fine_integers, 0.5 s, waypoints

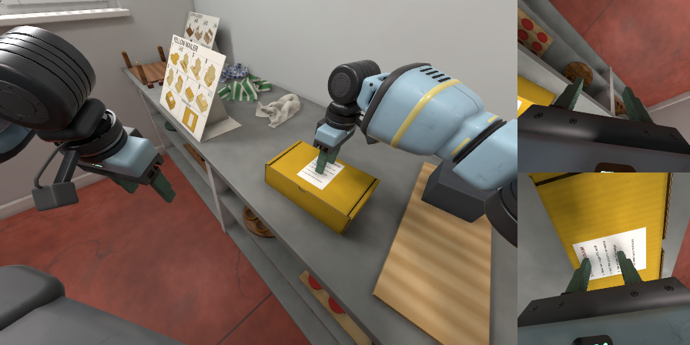R 639 -43 868, -2 1 -100, -88 48 2, 47. L 387 276 944, 18 0 -98, -1 100 0, 70. Base. Camera 219 22 1218, 68 19 -70, 27 -96 0
63890,-4329,86803,16040,-26905,-309,4693,38672,27607,94381,-96,29582,3,6963,0,0,0

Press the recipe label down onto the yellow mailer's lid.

63402,-4965,90694,16031,-26843,-440,4993,38854,27611,94362,-41,29602,26,6963,25,26,14
